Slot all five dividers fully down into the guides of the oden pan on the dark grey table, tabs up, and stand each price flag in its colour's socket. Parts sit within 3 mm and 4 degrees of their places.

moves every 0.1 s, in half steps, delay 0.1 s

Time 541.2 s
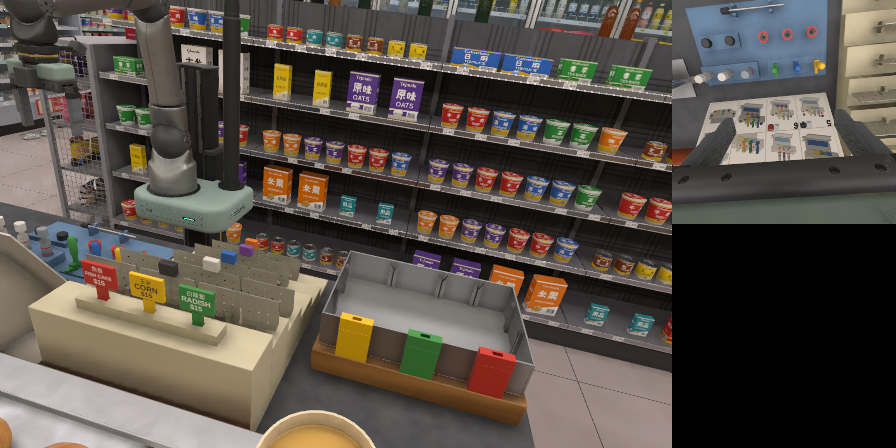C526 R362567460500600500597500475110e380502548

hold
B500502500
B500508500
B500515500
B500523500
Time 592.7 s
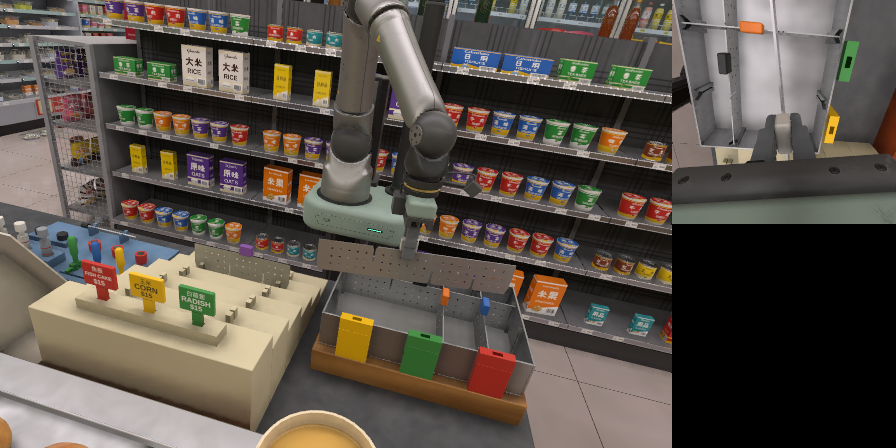C526 R548597419500600500489500401014e516487487

R540526499500514500500
R520526500500506498500
R508520501
R502512502
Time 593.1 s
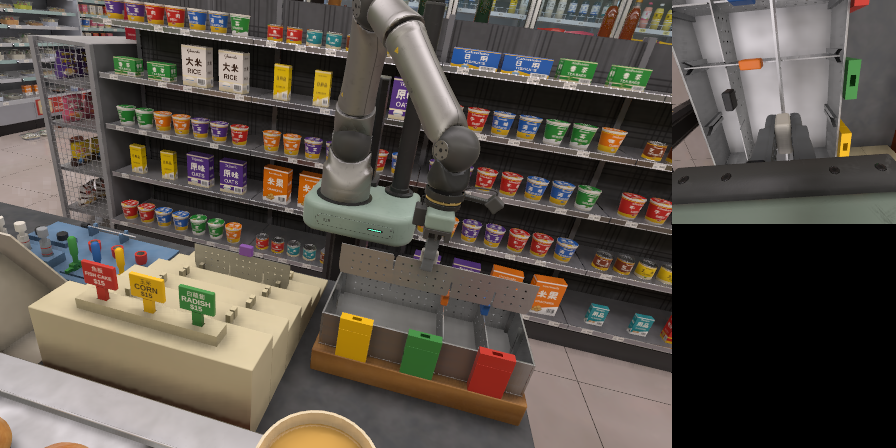C526 R557602419500600500476500403014e521490482

R500506500
hold
hold
R500498500500502500500
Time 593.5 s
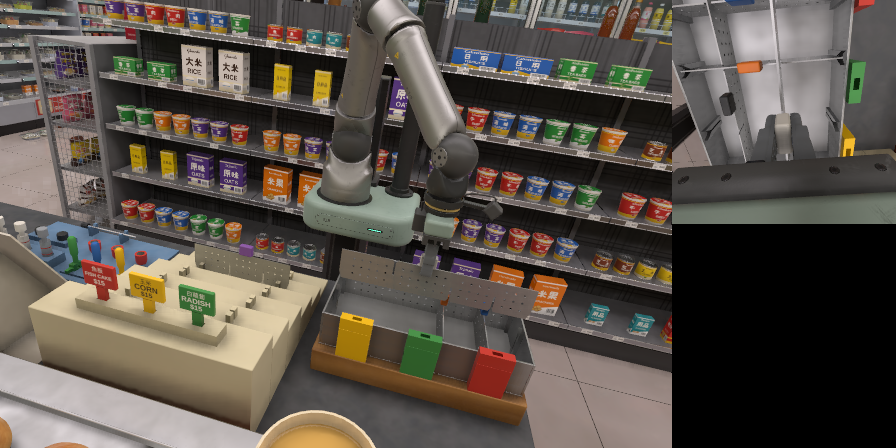C526 R557605419500600500476500403014e521491481

hold
hold
R498514502
R498532502
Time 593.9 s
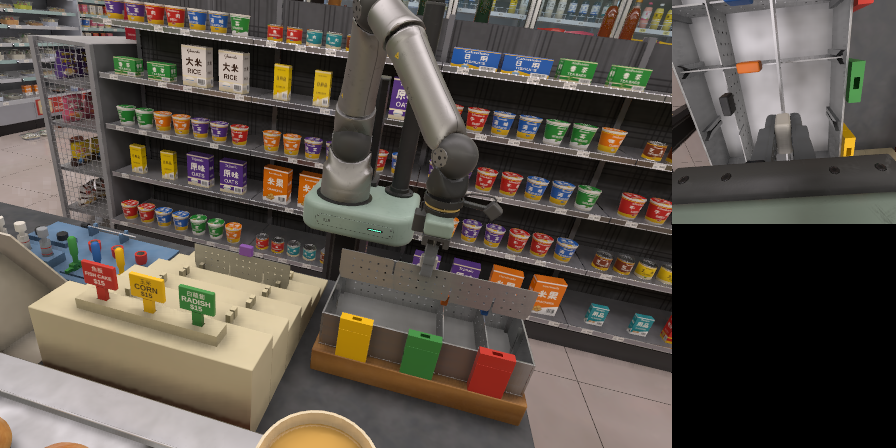C526 R557605419500600500476500403014e521491481

R500540500
R500540500
R500540500
R500538500e499518476
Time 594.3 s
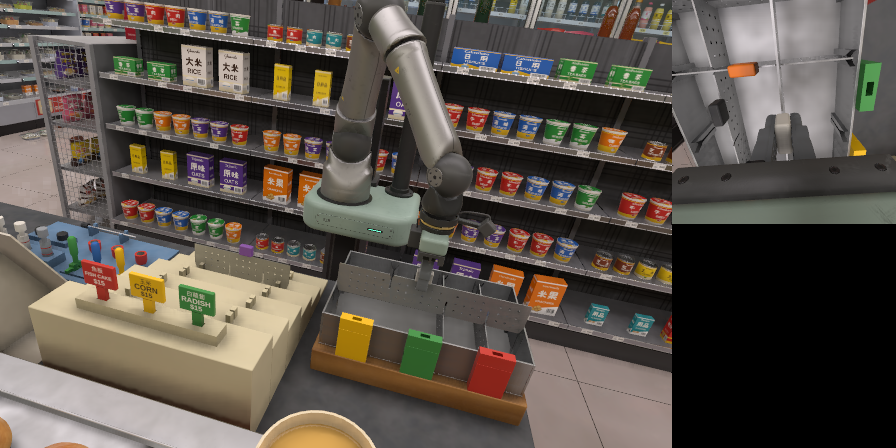C526 R557615419500600500476500403014e522494476

R500538500e499518474
R500536500e503518475
R500536500e506518479
R498534500e508518481
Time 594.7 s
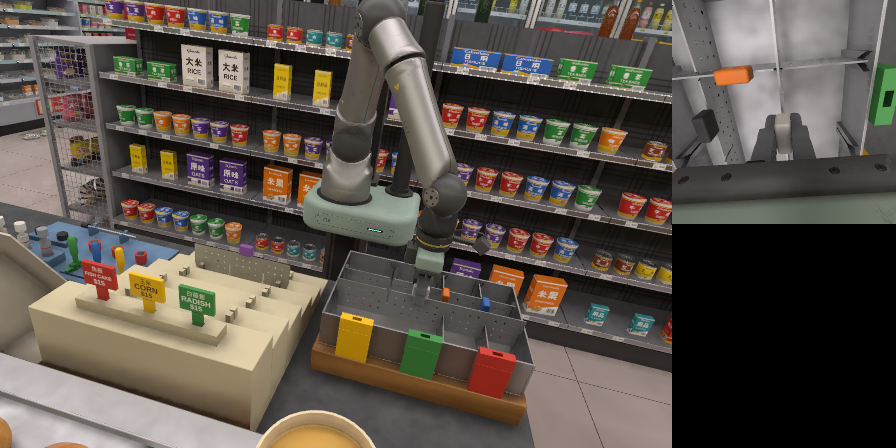C526 R557623419500600500476500403014e522498471

R498526500e506514485
R500518500e503510488
hold
R500500500
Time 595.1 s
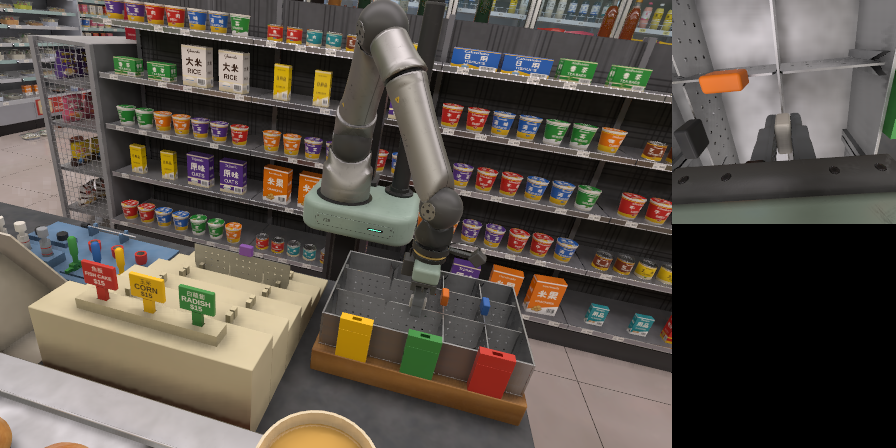C526 R557629419500600500476500403014e524501467

hold
hold
hold
hold
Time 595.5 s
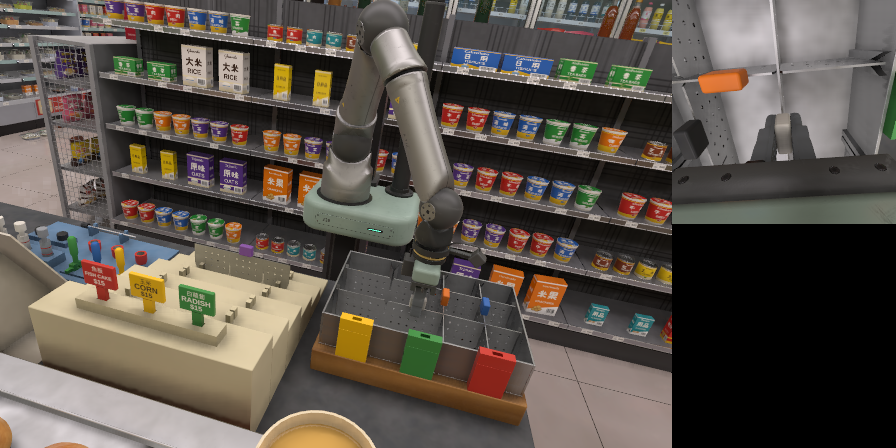C526 R557629419500600500476500403014e524501467

R500500500500500500526
hold
hold
hold
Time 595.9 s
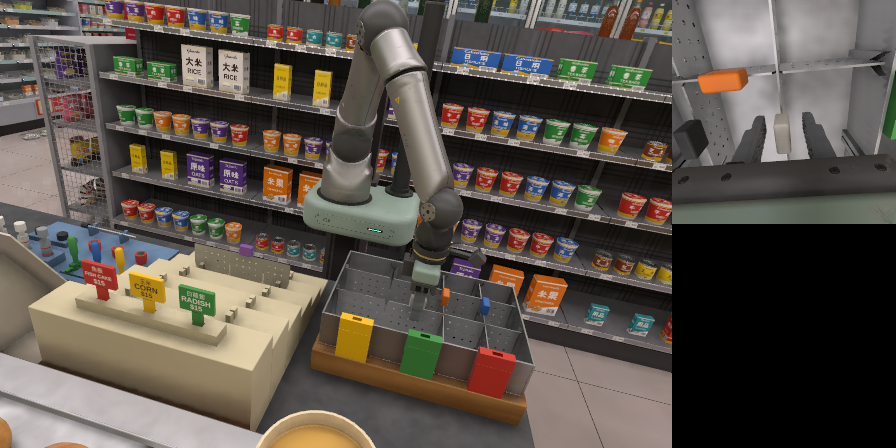C526 R557629419500600500476500403040e524501467

hold
R500486500
R500466502
R487448508
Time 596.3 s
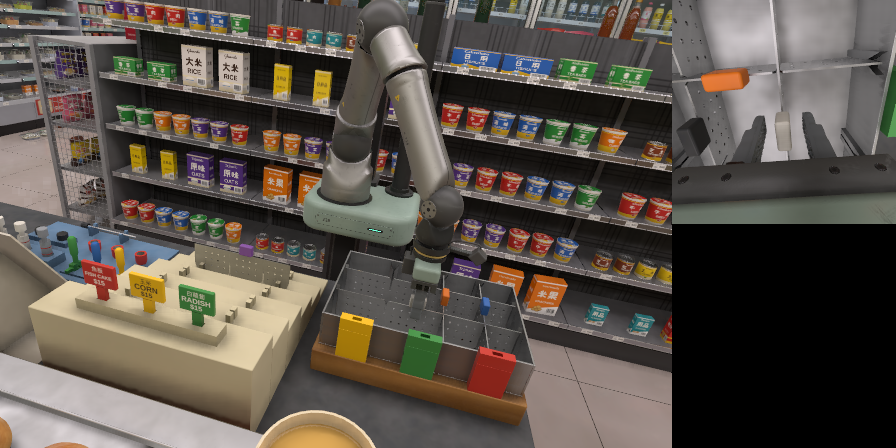C526 R557627419500600500476500403040e523500468

R466438516
R438450525
R415476536
R404494541
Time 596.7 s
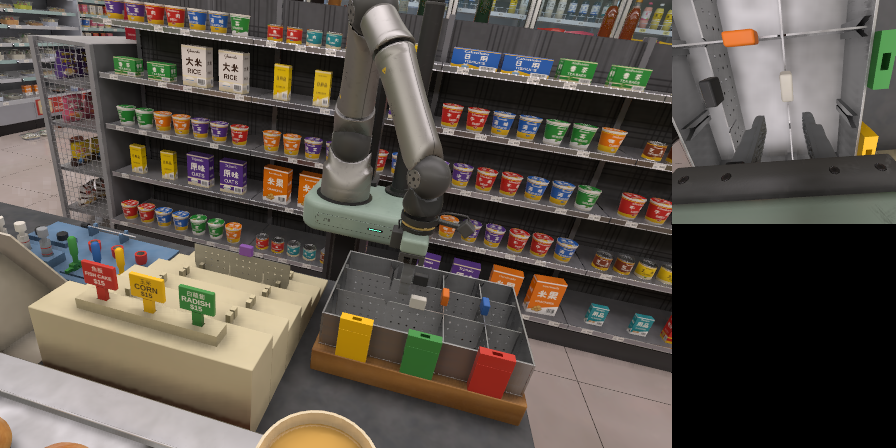C526 R547616424500600500476500403040e519493478

R400498544e459480543
R402500543e459482543
R402500543e464484540
R402500543e468486540
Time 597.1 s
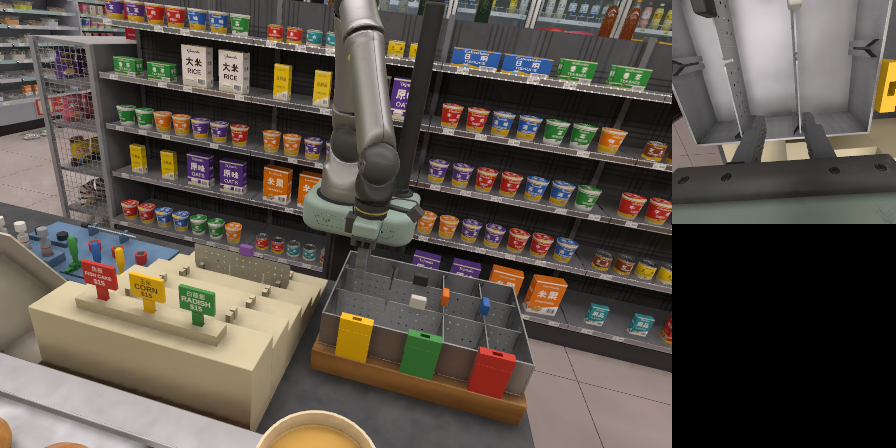C526 R525616433500600500476500403040e510488488

R400500544
R400500544
R402500543
R402500543
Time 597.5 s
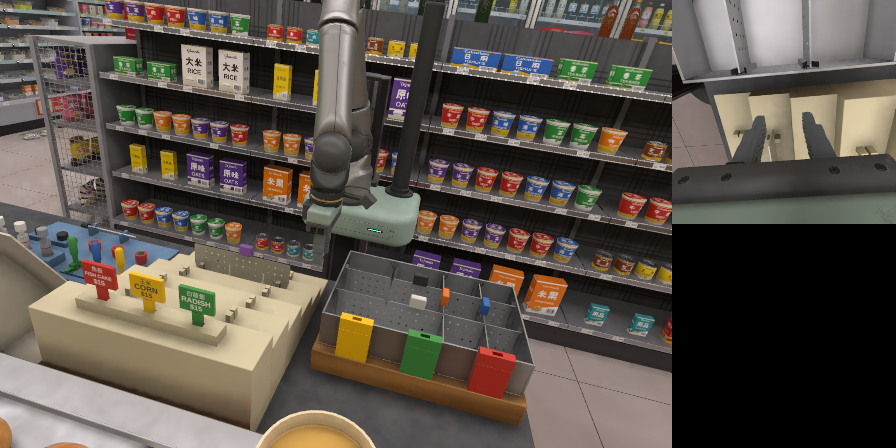C526 R503615443500600500476500403040e503485497

R402500543
R402500541
R402502541
R406504541e464504522
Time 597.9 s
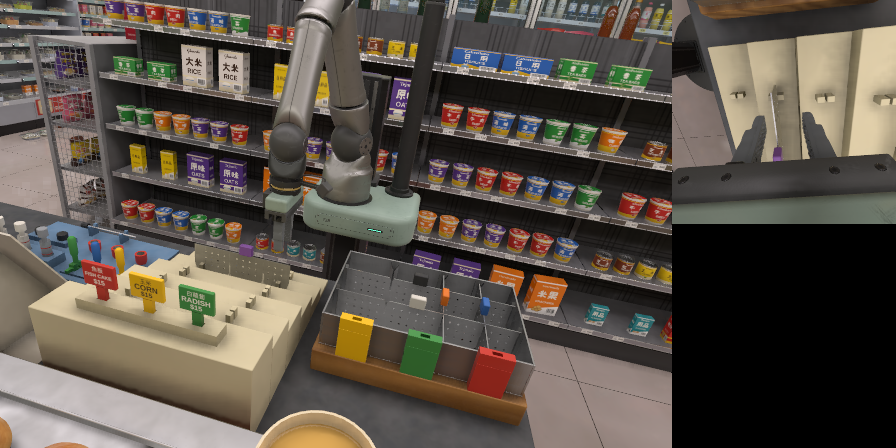C526 R481616452500600500476500403040e497484503

R414506538e462506518
R433510530e467508510
R454516519
R475518511
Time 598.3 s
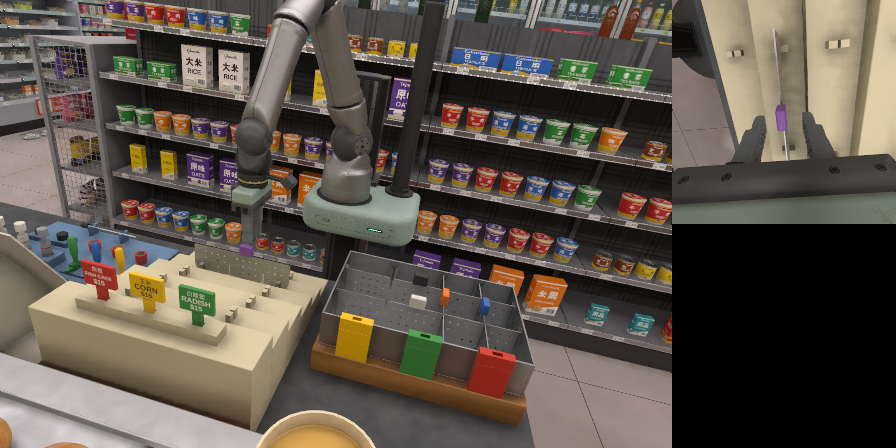C526 R464618460501600500476500403040e489485507

R490516503
R498510500
R500506500
R500504500
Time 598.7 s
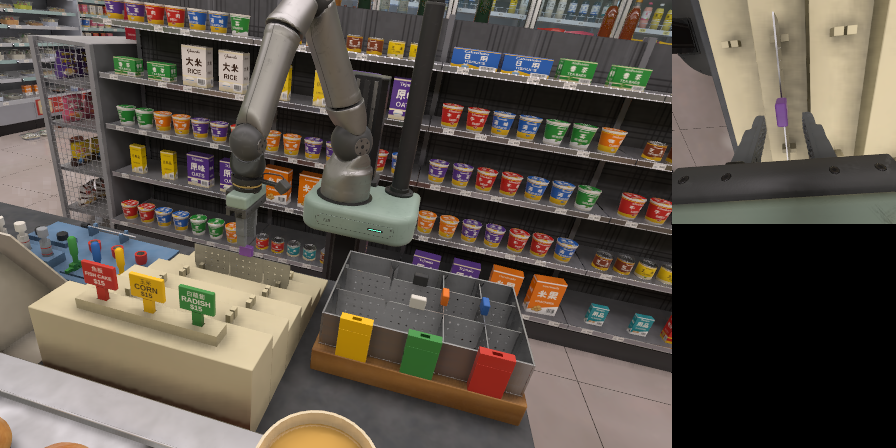C526 R462621461500600500476500403040e486487505

R500502500
hold
hold
R498518500
R498538498
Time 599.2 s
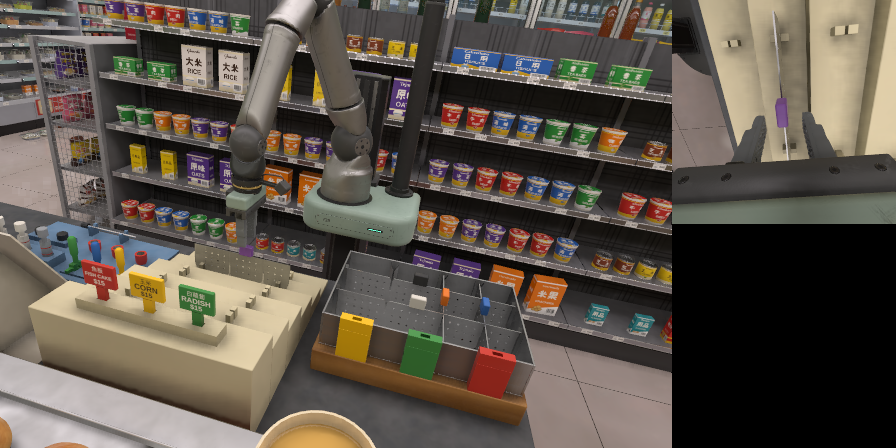C526 R462621461500600500476500403040e486487505

R498548496
R498548498
R500538500
R500524500
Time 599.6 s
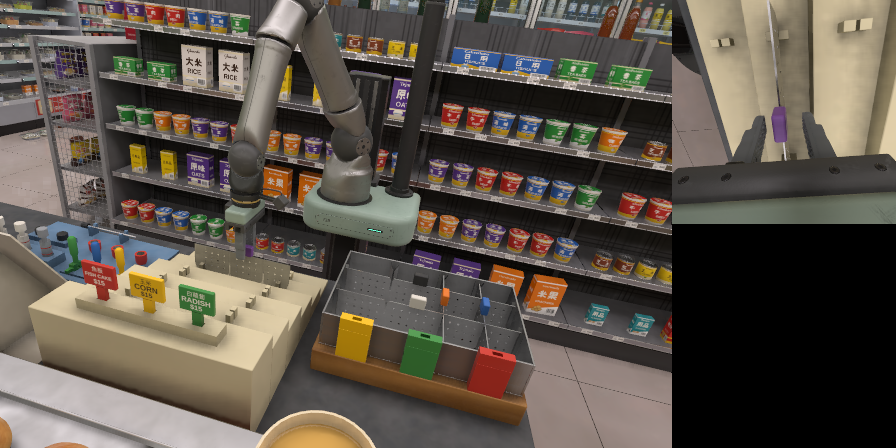C526 R462630460500600500476500403040e480492498

R500510502
hold
R500500500
hold
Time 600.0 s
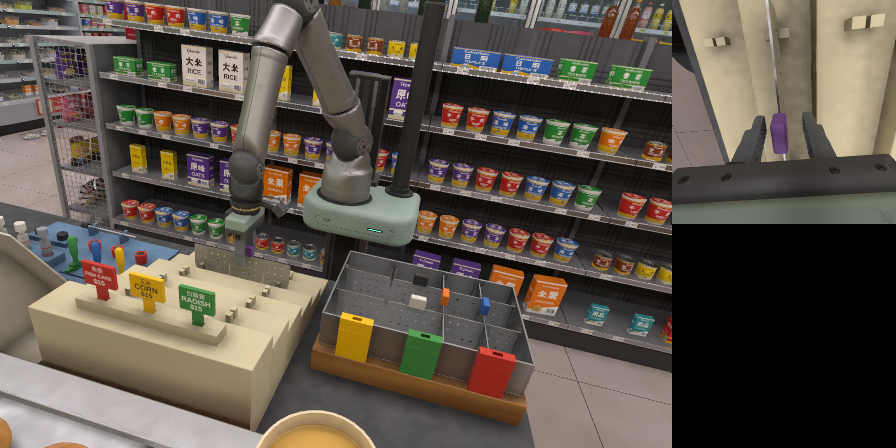C526 R462634461500600500476500403040e479494496

R500500500500500500460
hold
hold
hold
R500498500
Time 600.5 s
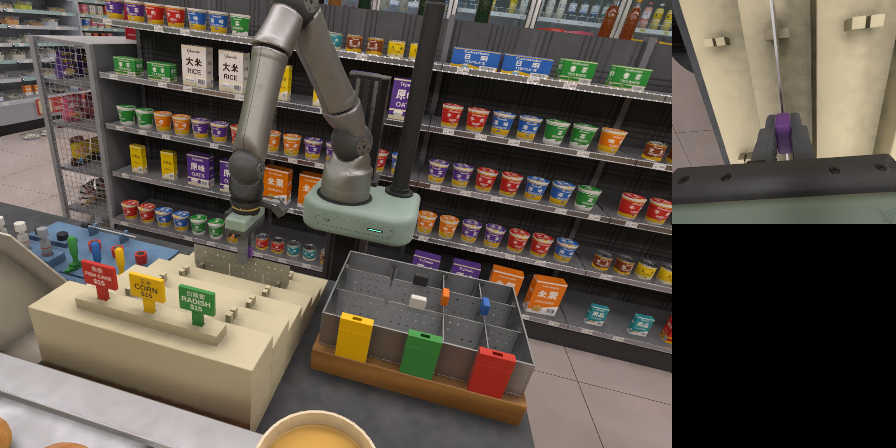C526 R462634460500600500476500403014e479494496

R500486500
R500468500
R504444498500498500500
R513424494500492500500
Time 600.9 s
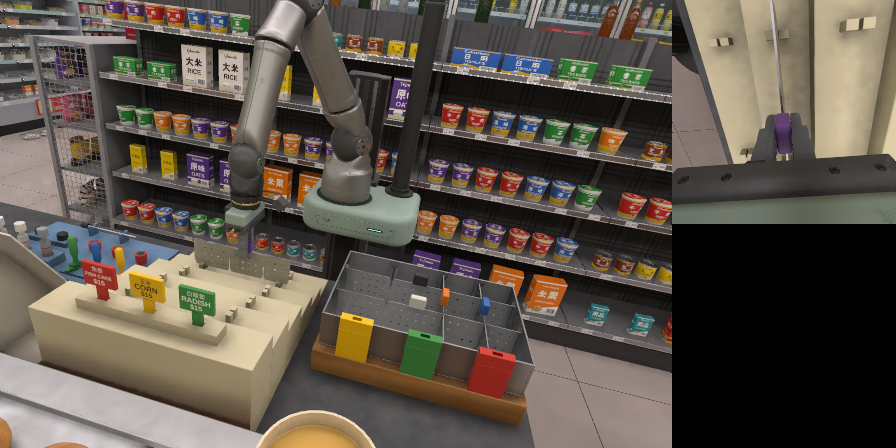C526 R462629460500600500476500403014e480492498

R533422490500482500500
R553432484500472500500
R558450479500466500500
R558468479500464500500e530488517
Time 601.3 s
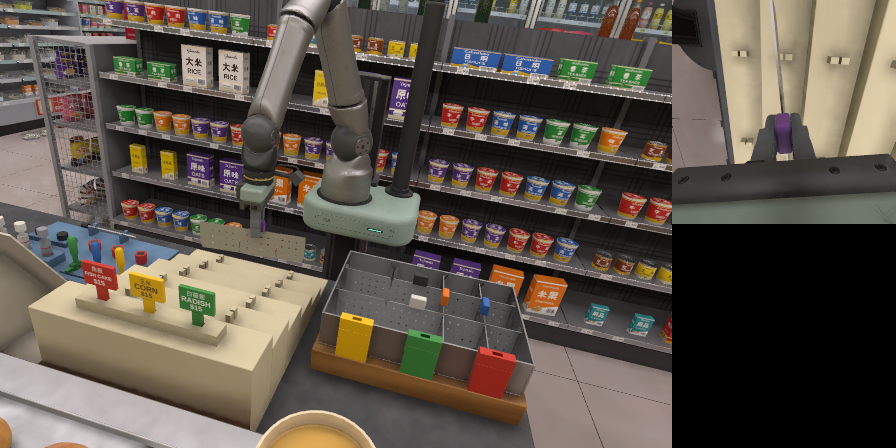C526 R470613458500600500492500400014e492484508

R558480481500462500500
R560484481500462500500
R562488479500464500500
R560490479500464500500
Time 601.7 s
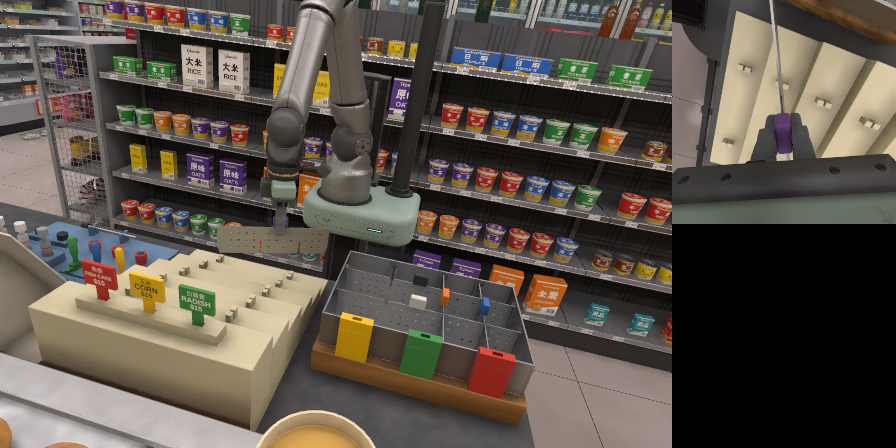C526 R483609453499600500521500402014e499482510

R560490479500462500500
R562490479500464500500
R562490479500464498500
R560488481500462498500
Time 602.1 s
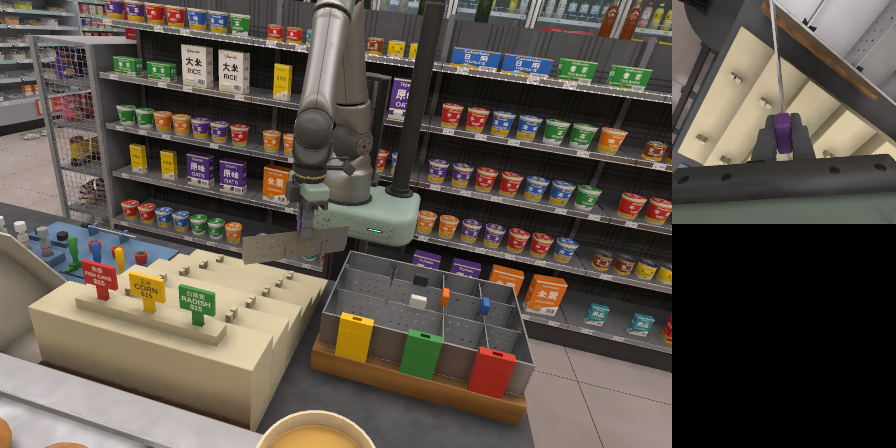C526 R497607449499600500548501412014e503481509

R560488481500462500500
R562490479500464500500
R560490479500464500500
R560490479500464500500
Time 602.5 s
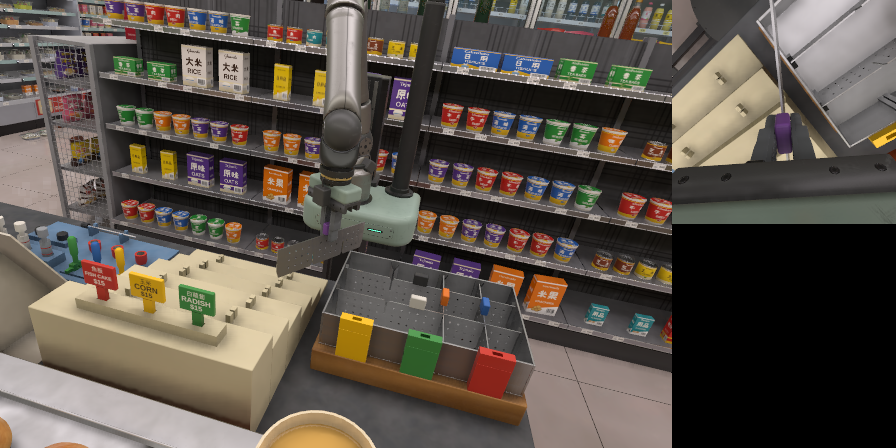C526 R511605444500600500571500429014e505481507

R562488479500464500500e496506484
R560488479500462500500
R560490479500462498500
R566490478500464498500
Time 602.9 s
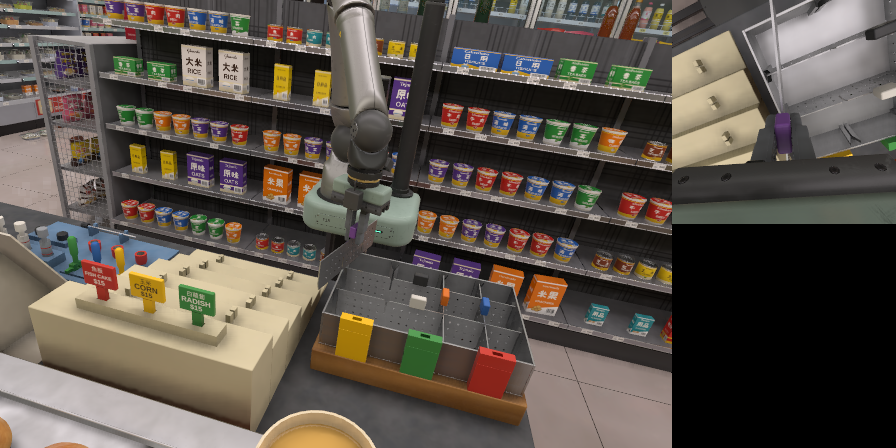C526 R524603440499600500588501453014e505482504

R574490476500468500500
R576492475498474500500
R564502479498484500500
R545508485500492500500
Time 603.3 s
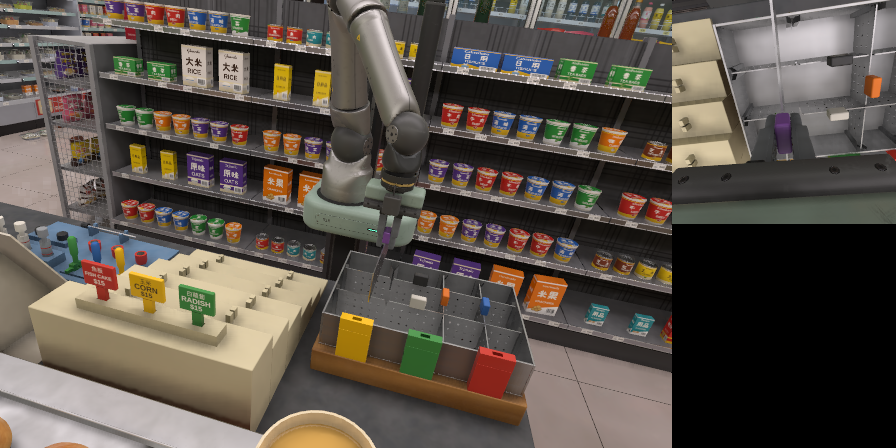C526 R540601435499600500596500474014e506484497

R525512491
R510514497
R502510500
R500504500
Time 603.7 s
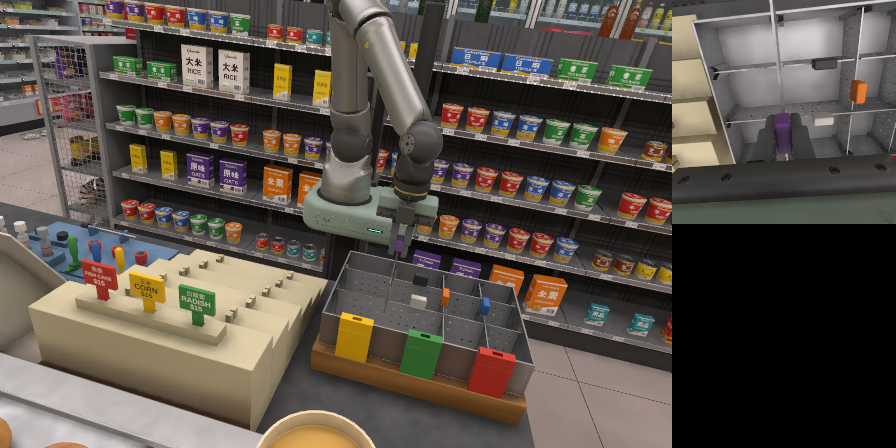C526 R545604433500600500597500476014e507487491

hold
R498500500
hold
hold
R500516500
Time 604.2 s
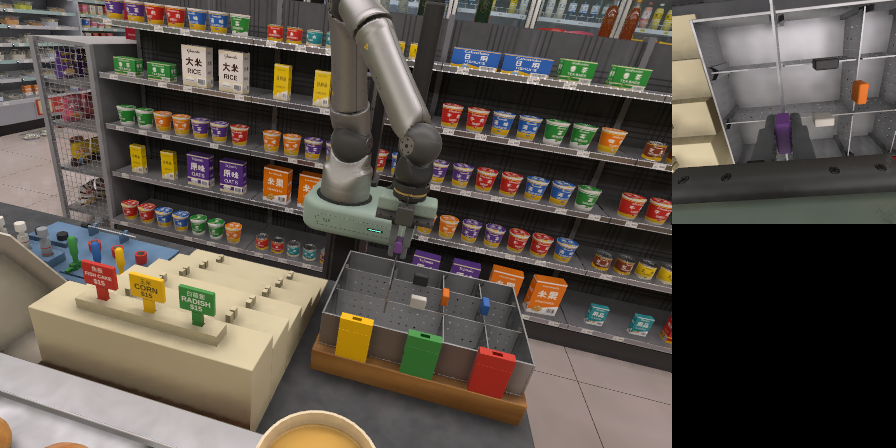C526 R545605433500600500597500476014e507487490

R500532498
R500540498
R500540500e492518467
R500540502
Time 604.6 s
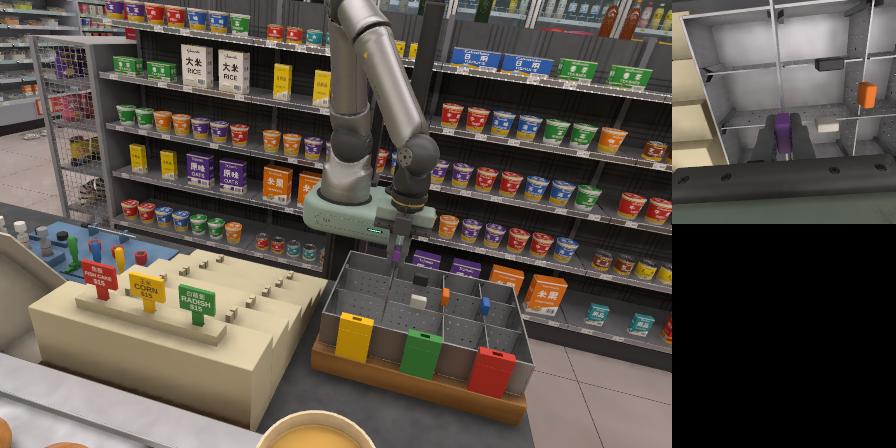C526 R545611433500600500597500475014e506490485

R500540500
R500540500
R500538500
R500536500
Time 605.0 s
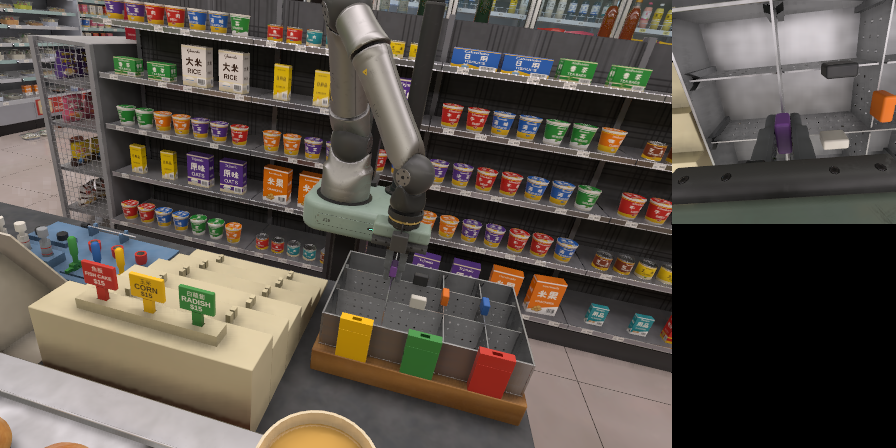C526 R545620433500600500597500475014e506494478

R500536498
R500528500
R500518500
R500508500
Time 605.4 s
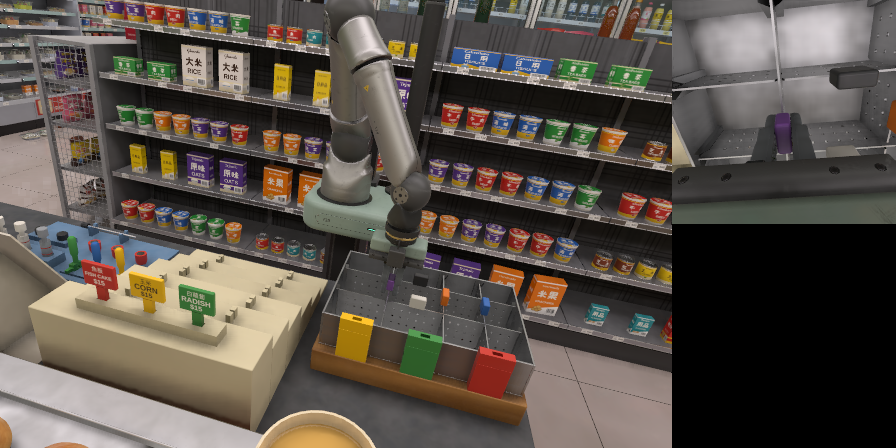C526 R545628433500600500597500476014e507497473

hold
hold
hold
R500500500500500500518
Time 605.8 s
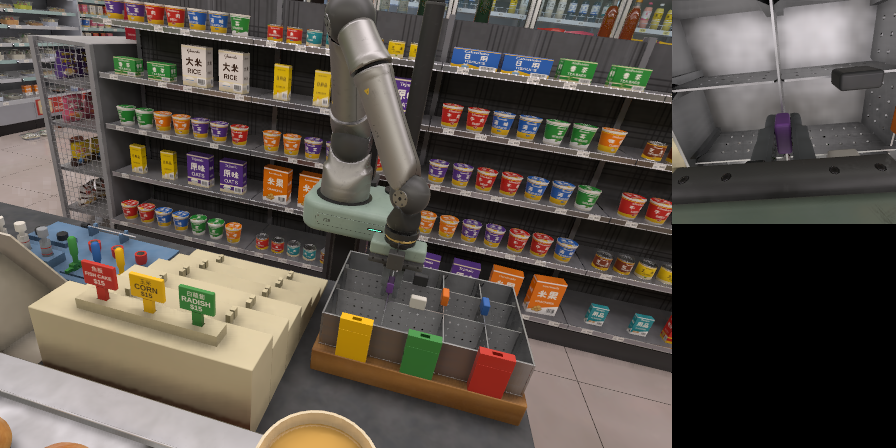C526 R545629433500600500597500476014e508498472

hold
hold
hold
R500496500
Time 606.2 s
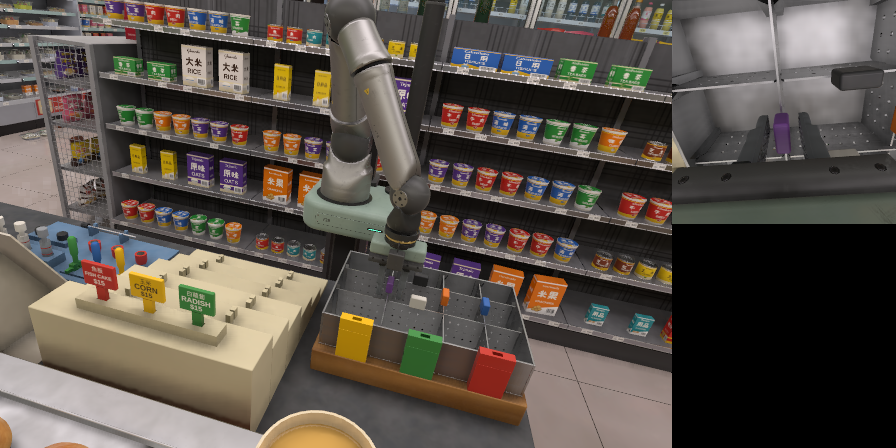C526 R545629433500600500597500476032e508498472

R500480500
R498458500
R487432495
R471416489500504500500
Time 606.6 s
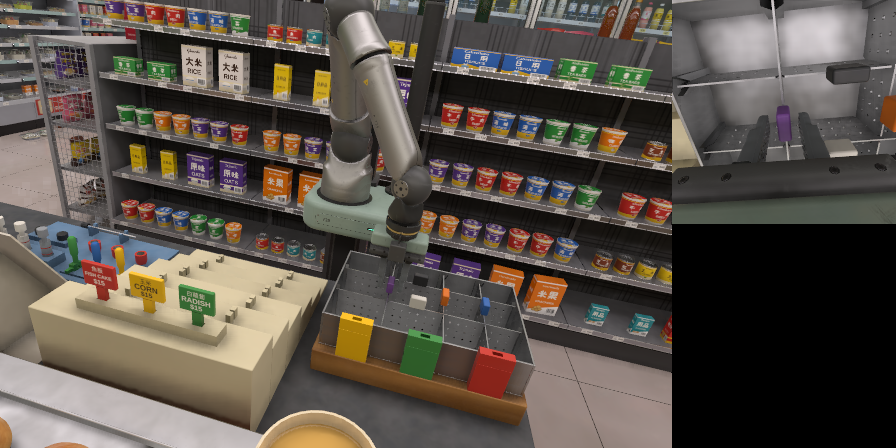C526 R544623433500600500597500476032e507495475

R443426480500512500500e468474556
R420448471500518500500
R405468464500526500500
R405478464500534500500
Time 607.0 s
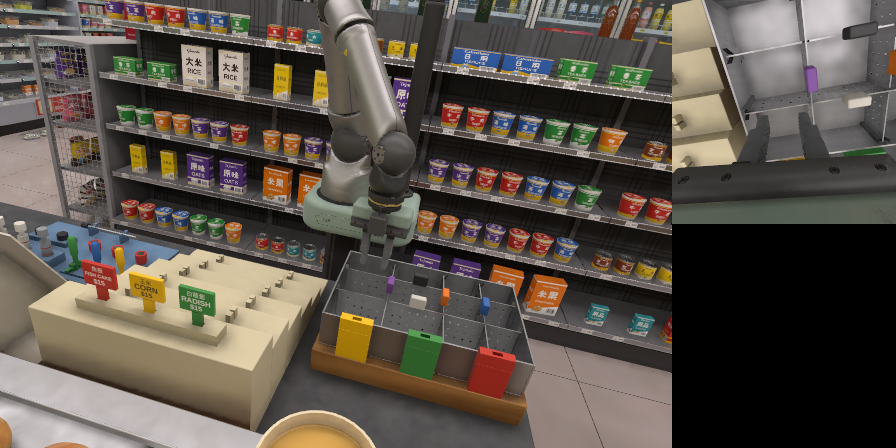C526 R530608427500600500594500465032e501489487

R410482468500536500500
R412484468500536500500
R412484470500536500500
R412484468500538500500
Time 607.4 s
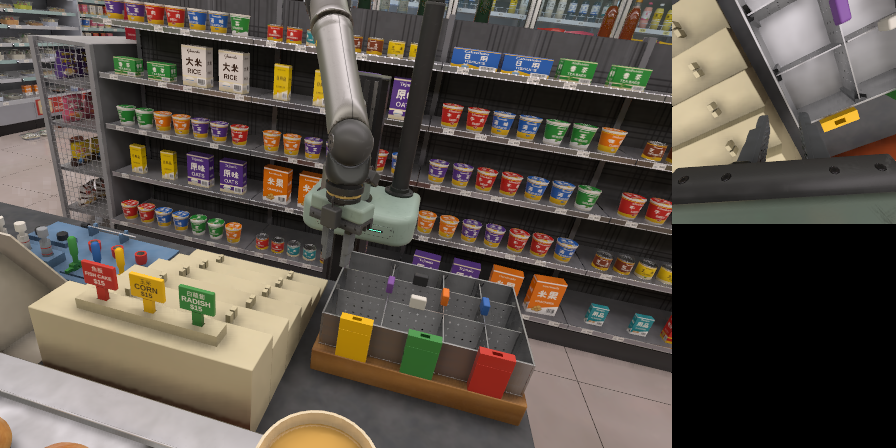C526 R510604420500600500581500441032e495490490

R414484470500538500500e471512495
R414486470500536502500e469514493
R412486468500536502500
R414484468500538500500
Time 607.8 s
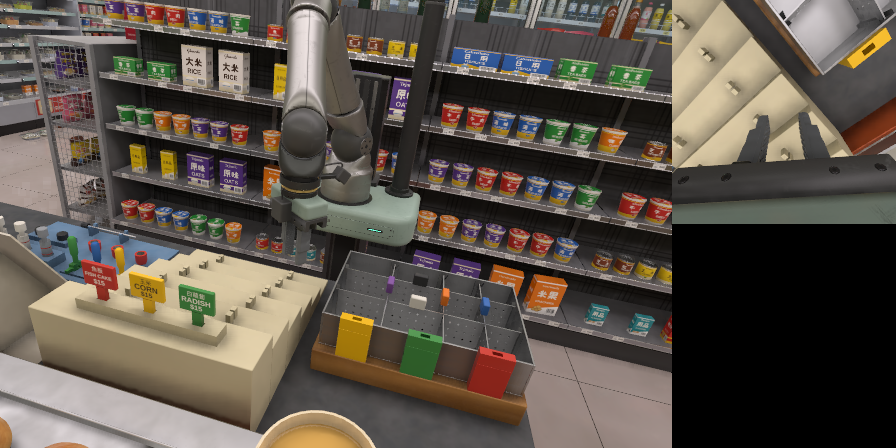C526 R491601413500600500561500421032e489492489

R414484470500538500500
R412484470500536500500
R414484468500536500500
R414484468498538502500
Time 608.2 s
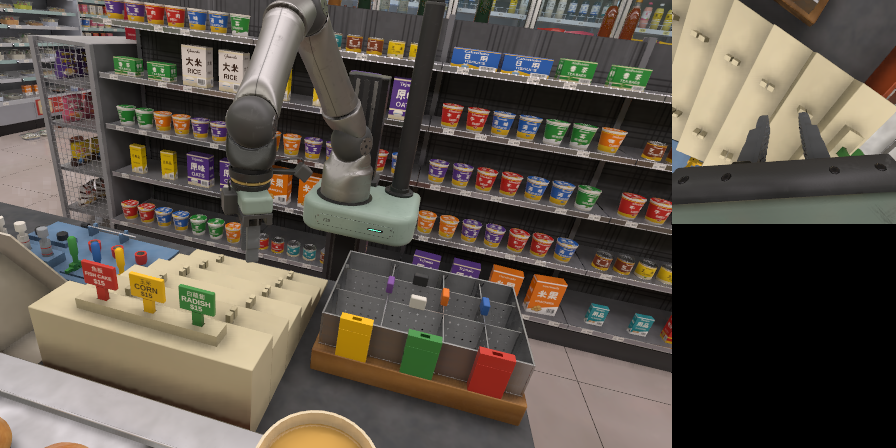C526 R471597406500600501536500407032e484496486

R414484470498536502500
R414484470500536500500
R412486468500538500500e467540474
R412484468500536500500e467544472
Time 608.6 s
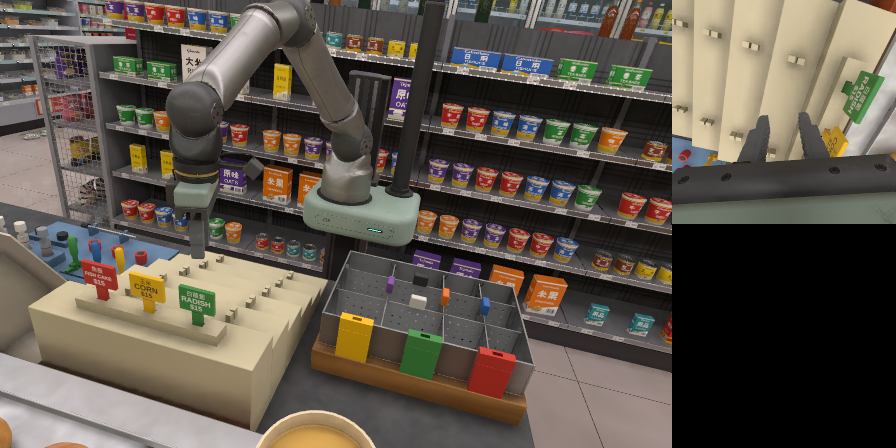C526 R452593399500600500507500400032e478502481

R408482468500534500500e468550467
R405484464500532502500e467560461
R407488464500526502500
R414492470498516500500
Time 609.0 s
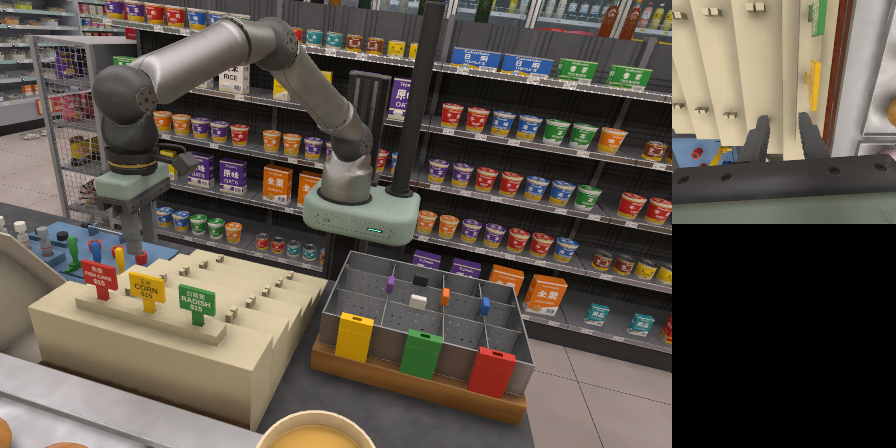C526 R431590392500600501482501402032e471514473

R433500475498508500500
R454508483500504502500
R475512489
R489512495
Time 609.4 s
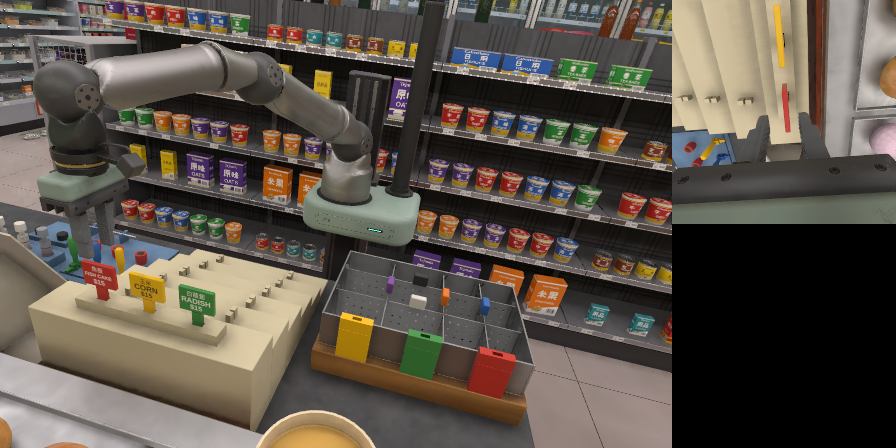C526 R418590387500600501476501403032e465530465

R498510500
R502508500
hold
hold
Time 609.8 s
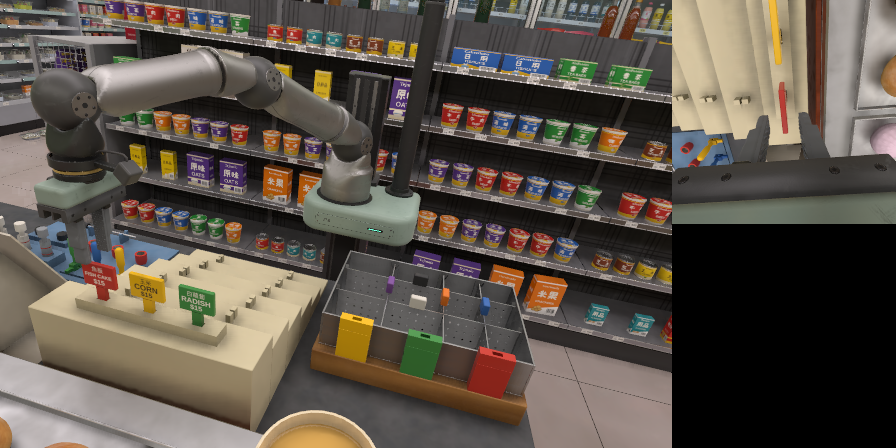C526 R418592387500600501476501403032e465532464

hold
R502516500
R502534500
R502542500
R502542500
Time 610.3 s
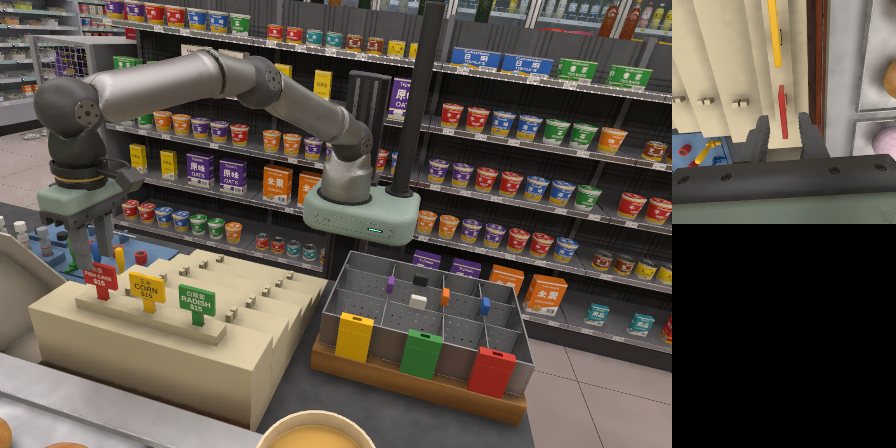C526 R418596387500600501476501403032e465532464

R502534500
R500522500
hold
hold
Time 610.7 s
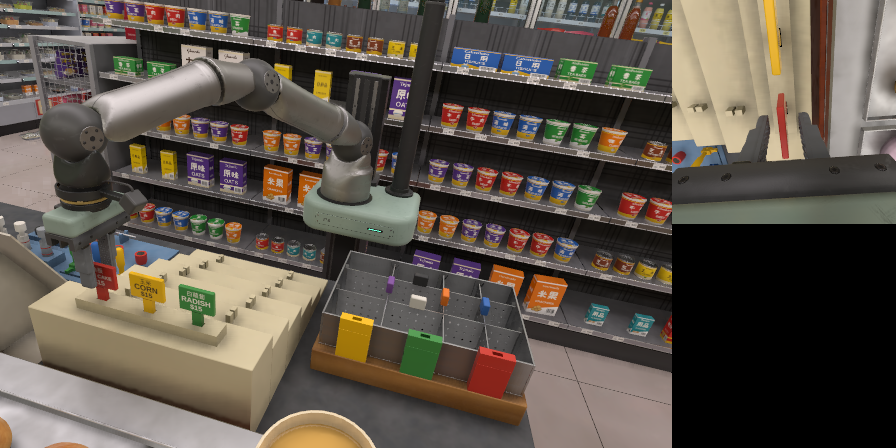C526 R419603387500600501476501403032e464533464

hold
hold
R500500500500500500468
hold
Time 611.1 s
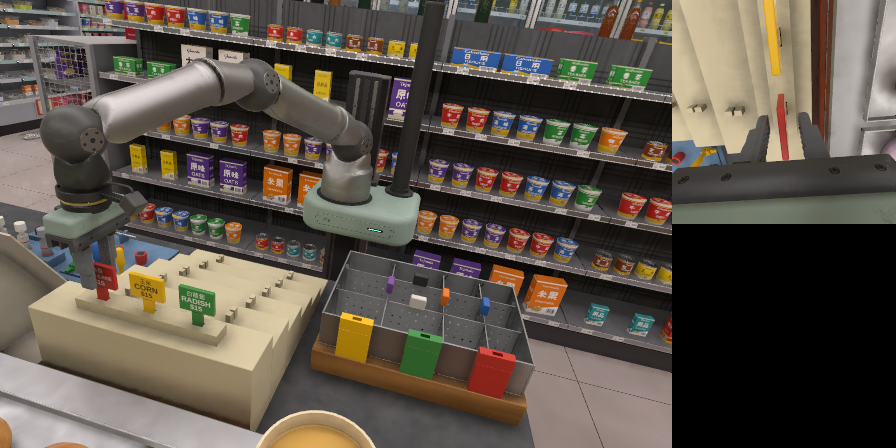C526 R419603387500600501476500403029e464533464

hold
hold
R500498500
R500486500
R500470500
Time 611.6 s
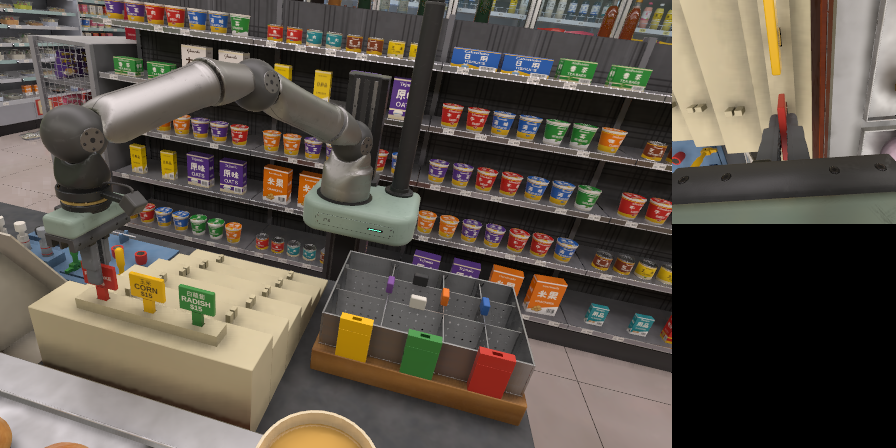C526 R419603387500600501476501403006e464533464

R502446500
R508428501
R526416499
R550418498
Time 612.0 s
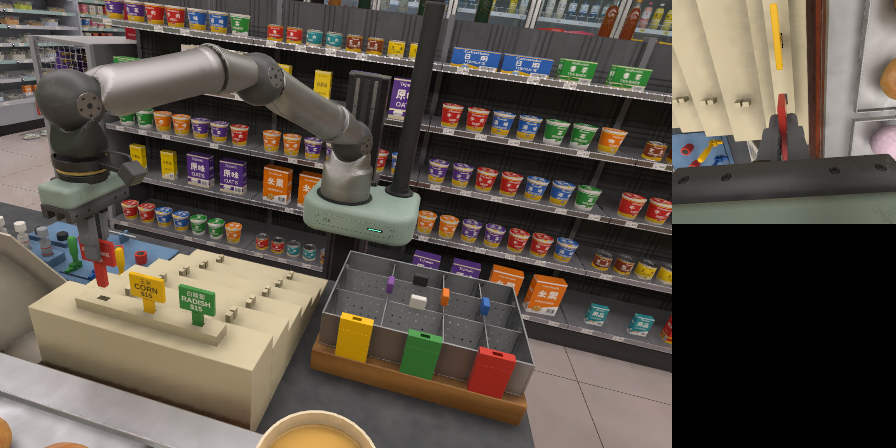C526 R420590387500600500476500403006e466530464

R576436497
R593460500e537434528
R603482500
R606498498
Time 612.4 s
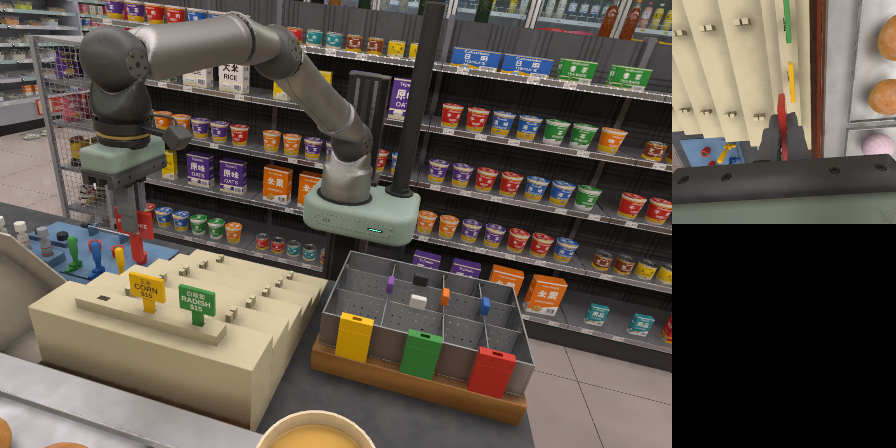C526 R437578386499600500476500403006e473517468

R608506498
R606510498
R604512498
R606512498
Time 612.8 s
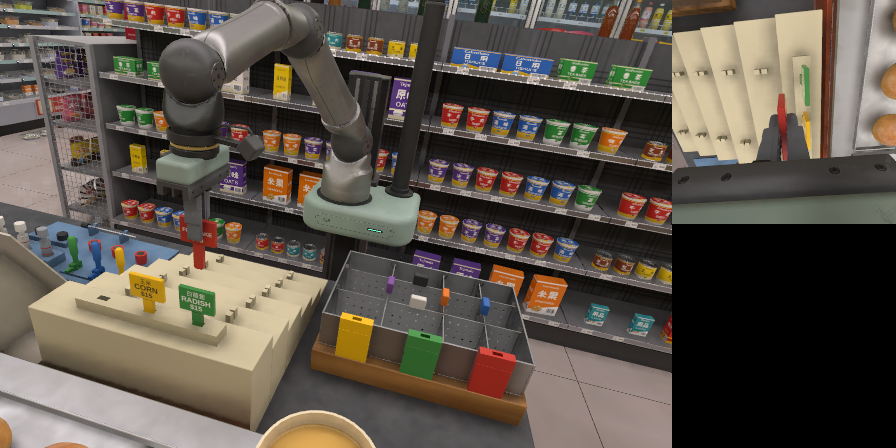C526 R461579386500600500476500403006e483507472

R606512498e535478506
R606510498
R604512498
R606512498
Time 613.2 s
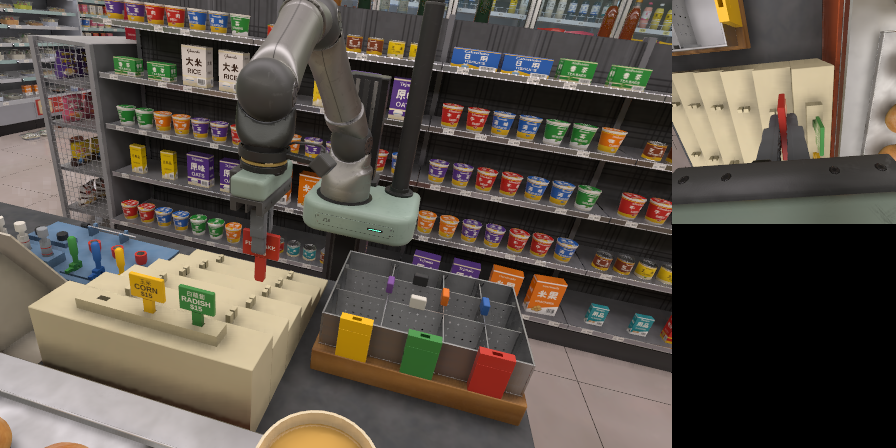C526 R485582386500600500476500403006e492502473

R604510498
R604510498
R606512498500500498500e533498492
R606512498e533502490
